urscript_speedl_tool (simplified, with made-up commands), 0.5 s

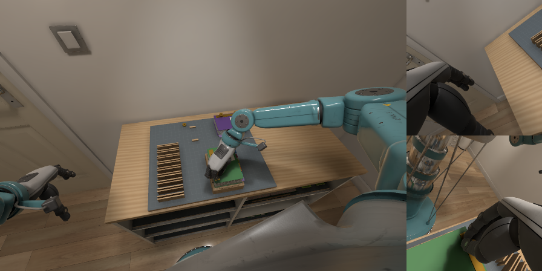R 53 546 273, 1 100 0, -77 1 -64, 2, tips 21 42 122, 23 55 124, 7 62 125. L -357 427 155, 0 100 0, 39 0 -92, 96, tips 15 12 123, 21 -106 124, 4 -106 125. Base. Head -23 50. Camera 663, 0 77 64, 100 0 0

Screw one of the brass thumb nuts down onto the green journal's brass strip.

right: speedl(in_tool([0.001, 0.002, 0.000, 0.00, 0.00, 0.97]), a=5)
right: rq_move(255)
right: set_thumb([0.000, 0.002, 0.001])
right: set_index([0.000, -0.002, -0.002])
right: set_middle([0.000, -0.002, 0.001])
left: speedl(in_tool([0.000, 0.000, 0.000, 0.00, 0.00, 0.00]), a=5)
left: rq_move(0)
left: set_thumb([0.000, 0.000, 0.000])
left: set_index([0.000, 0.000, 0.000])
left: set_middle([0.000, 0.000, 0.000])
set_base([0.000, 0.000, 0.000])
set_head([0.00, 0.00])
